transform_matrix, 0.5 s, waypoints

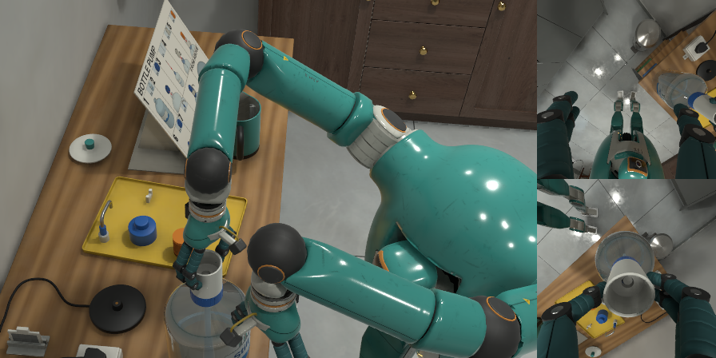R 448 -210 340, 4 1 -100, 98 20 4, 49, tips 0 -32 144, 12 34 146, -12 34 146. L 505 33 441, 0 0 -100, 0 -100 0, 126, tips 0 75 145, 12 -74 147, -12 -74 147. Base. Camera 872 440 1364, -45 -53 -72, -79 62 4
right matrix: -0.203 0.978 0.043 0.448 0.979 0.202 0.011 -0.210 0.002 0.044 -0.999 0.340; gripper: 0.049; thumb: 0.000 -0.032 0.144; index: 0.012 0.034 0.146; middle: -0.012 0.034 0.146
left matrix: 1.000 0.001 0.000 0.505 0.001 -1.000 -0.003 0.033 0.000 0.003 -1.000 0.441; gripper: 0.126; thumb: 0.000 0.075 0.145; index: 0.012 -0.074 0.147; middle: -0.012 -0.074 0.147
base: 0.000 0.000 0.000

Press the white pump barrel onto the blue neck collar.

right matrix: -0.204 0.978 0.032 0.448 0.979 0.204 0.006 -0.213 -0.001 0.032 -0.999 0.346; gripper: 0.034; thumb: 0.000 0.004 0.129; index: 0.012 0.003 0.137; middle: -0.012 0.003 0.137
left matrix: 1.000 0.001 0.001 0.506 0.001 -1.000 0.000 0.032 0.001 0.000 -1.000 0.443
